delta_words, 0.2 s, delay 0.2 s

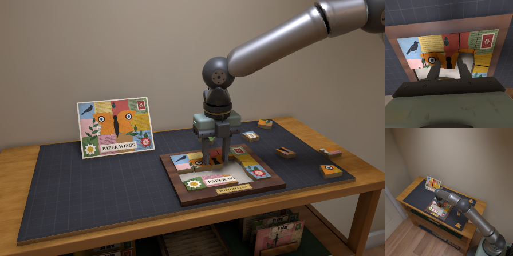R 65 404 739, 1 100 0, 95 -1 30, 42. Base. Camera 449, 1 40 92, 100 -1 0

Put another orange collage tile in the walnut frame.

R down 1 open 15
